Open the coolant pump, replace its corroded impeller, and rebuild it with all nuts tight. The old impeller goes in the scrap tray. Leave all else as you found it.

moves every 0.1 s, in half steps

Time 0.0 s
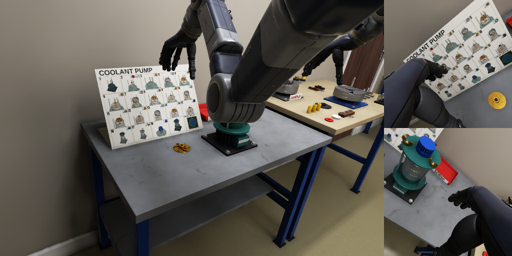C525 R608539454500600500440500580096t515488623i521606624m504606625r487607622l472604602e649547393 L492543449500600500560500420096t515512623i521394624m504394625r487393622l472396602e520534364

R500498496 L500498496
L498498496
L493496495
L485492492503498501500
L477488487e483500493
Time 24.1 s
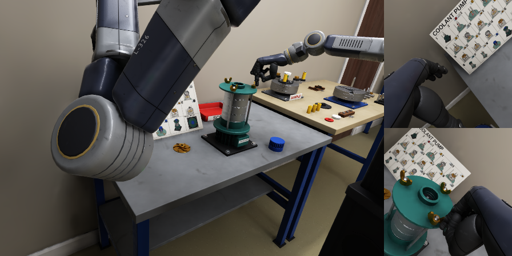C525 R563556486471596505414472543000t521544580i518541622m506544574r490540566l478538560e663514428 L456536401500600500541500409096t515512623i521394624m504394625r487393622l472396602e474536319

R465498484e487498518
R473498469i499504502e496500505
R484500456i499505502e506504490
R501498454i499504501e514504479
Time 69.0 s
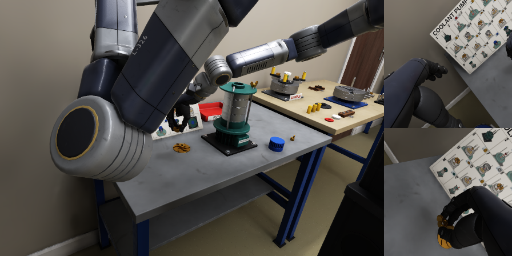C525 R492591439501600499414501551007t515534624i523559625m506553625r490542556l478542551e587516449 L456537401500600500541500409096t515512623i521394624m504394625r487393622l472396602e474536319

R503600501501522502500e480552456
R503598501500522500500e476548454
R504590500500520500500t500515495m500496498r500501499e473540453
R504564500501512502500
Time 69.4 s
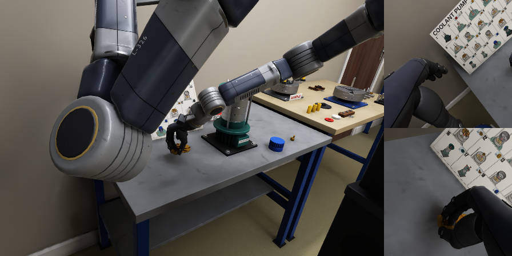C525 R492610439501600499422502563007t515534624i523559625m506553625r490542556l478542551e582526439 L456537401500600500541500409096t515512623i521394624m504394625r487393622l472396602e474536319

R503534501
R503512501
hold
hold
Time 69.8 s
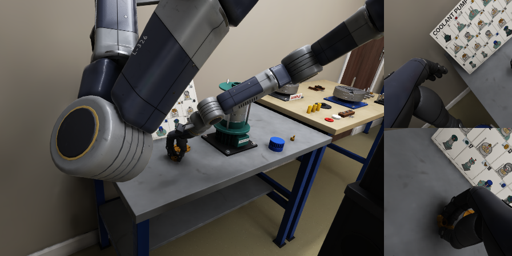C525 R493617439500600499424501565007t514534624i523559625m506553625r490543556l478542551e581528437 L456537401500600500541500409096t515512623i521394624m504394625r487393622l472396602e474536319

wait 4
Rt502515495
hold
hold
R503500501t501508498i499495499m500498499
Rt499500500i500499500m500499500
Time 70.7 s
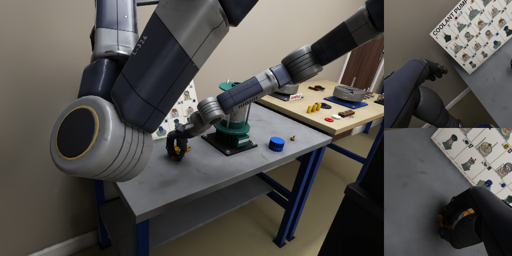C525 R493617439500600499424501565007t514534624i523559625m507553625r490543556l478542551e581528437 L456537401500600500541500409096t515512623i521394624m504394625r487393622l472396602e474536319

Rt500499500i500502500m500502500
Rt500498500i500503500m500503500
Rt500497500i500504500m500505500
Rt500492500i500508500m500513500r500499502l500499501
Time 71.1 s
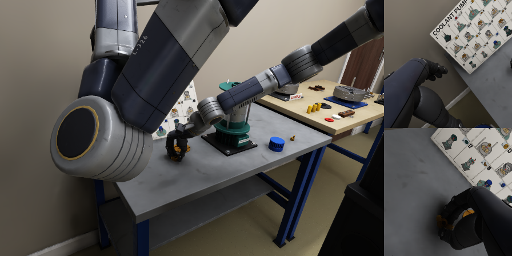C525 R493617440500600499424501566012t514532624i523562625m507556625r490543556l478542551e581528437 L456537401500600500541500409096t515512623i521394624m504394625r487393622l472396602e474536319

Rt501491500i500510500m500512500r500496503l501498505
Rt501491500i500509500r500498506l500499503
Rt501494500i500506500m500503501r500499504l501498505
Rr500500503l500499504
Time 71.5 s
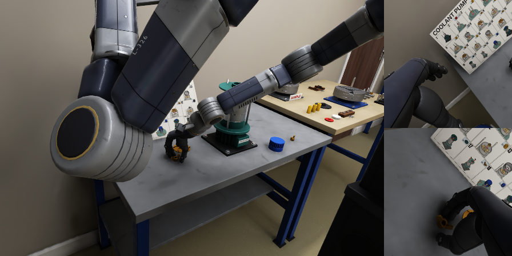C525 R493617440500600500424501566032t515522624i523571625m507568625r490540561l478540555e581528437 L456537401500600500541500409096t515512623i521394624m504394625r487393622l472396602e474536319

Rt500503500r500500505l501499504
Rt500511499i500496500m500497499r500500503l500500501
Rt501518497i500493499m499494498r500501499l501501498
Rt501517496i499492499m499493498r500500497
